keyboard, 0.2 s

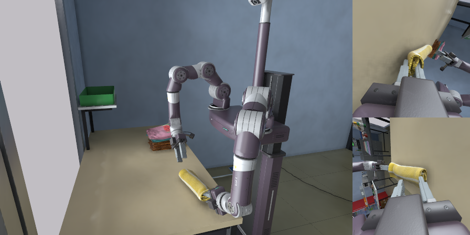R 29 541 1009, 16 63 -76, -44 74 51, 40. L 137 601 775, -33 48 81, -34 -87 37, 18. Base. Camera 639, 0 30 95, 100 0 0

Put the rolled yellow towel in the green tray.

R> a1 r3 s5 q2 j8 L> x2
